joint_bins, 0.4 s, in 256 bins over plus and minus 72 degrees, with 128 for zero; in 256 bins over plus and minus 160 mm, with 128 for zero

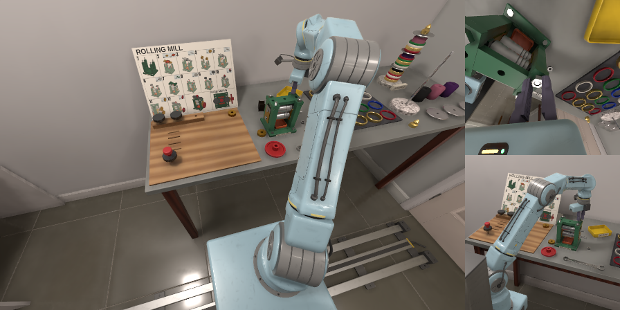R joints 29 36 8 67 -32 92 80, 599 -246 164, 0 0 -100, 78 -63 0, 16. Torso joints 375. Base. Camera 14 166 557, 61 -16 -78, -25 -97 0

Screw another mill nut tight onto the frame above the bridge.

117 127 107 130 141 126 203 1 128 128 128 128
